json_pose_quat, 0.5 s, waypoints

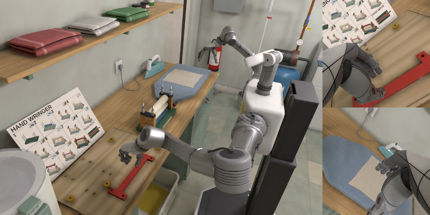R 412 -533 1106, 0 0 -100, 100 0 0, 104, tips 9 -10 133, 25 112 135, 7 113 135, -11 113 131. L 540 430 954, 0 -1 -100, -99 11 0, 30, tips 15 -28 134, 26 -74 135, 7 -74 135, -11 -44 71. Base. Camera 164 1111 1747, 28 -79 -54, -93 -35 3
{"right": {"position": [0.412, -0.533, 1.106], "rotation": [0.001, -0.707, -0.707, 0.000], "gripper": 0.104, "thumb": [0.009, -0.010, 0.133], "index": [0.025, 0.112, 0.135], "middle": [0.007, 0.113, 0.135], "ring": [-0.011, 0.113, 0.131]}, "left": {"position": [0.540, 0.430, 0.954], "rotation": [0.003, 0.667, -0.745, 0.002], "gripper": 0.030, "thumb": [0.015, -0.028, 0.134], "index": [0.026, -0.074, 0.135], "middle": [0.007, -0.074, 0.135], "ring": [-0.011, -0.044, 0.071]}, "base": [0.000, 0.000, 0.000]}

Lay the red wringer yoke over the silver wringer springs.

{"left": {"position": [0.540, 0.431, 0.945], "rotation": [0.002, 0.671, -0.741, 0.000], "gripper": 0.031, "thumb": [0.015, -0.027, 0.134], "index": [0.025, -0.075, 0.135]}}
